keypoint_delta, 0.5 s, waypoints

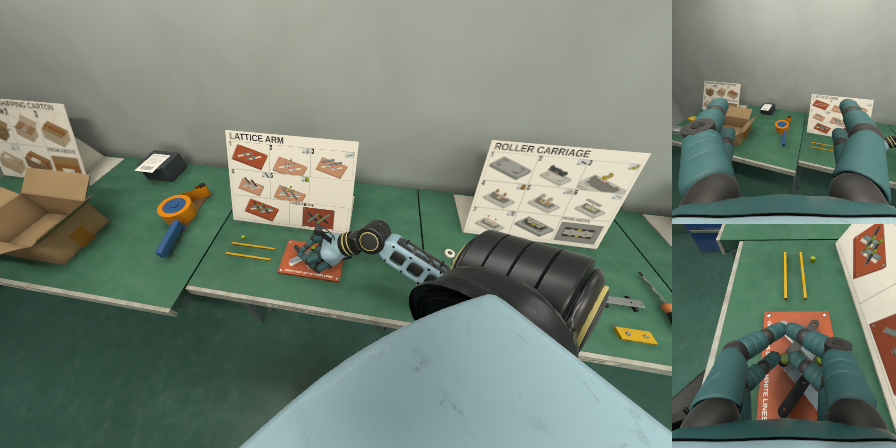R -83 558 332, -78 61 13, 16 0 99, 0, tips 19 -5 131, 19 8 131, -19 12 131, -19 -12 131. L -496 88 -54, -9 7 99, 100 1 9, 112, tips 19 66 131, 19 -66 131, -19 -66 131, -19 66 131. Base. Head -38 51. Camera 628, 0 78 63, 100 0 0

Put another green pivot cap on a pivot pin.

R500510500t500502499i500496498m500495498r500505498 L500500500500500500500500500 B500500500
